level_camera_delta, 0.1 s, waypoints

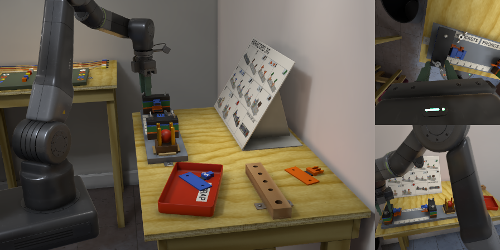R -164 472 1589, 0 100 0, 47 0 -88, 36. Base. Camera 1395, -1 36 93, 100 2 0

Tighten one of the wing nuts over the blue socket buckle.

R500505500500500500464 B500500500
